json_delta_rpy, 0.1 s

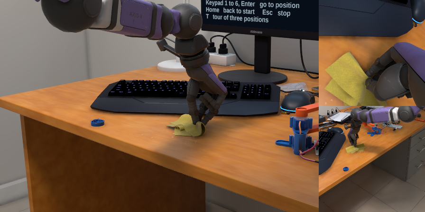R 565 109 21, -33 6 -94, 93 -16 -33, 0, tips 15 47 120, 23 59 122, 4 58 124, -8 29 64, -17 31 56. Camera -297 -702 368, 65 71 -26, 73 -68 -3

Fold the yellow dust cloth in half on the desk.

{"arm": {"position": {"x": -6.1, "y": 2.8, "z": -0.4}}}
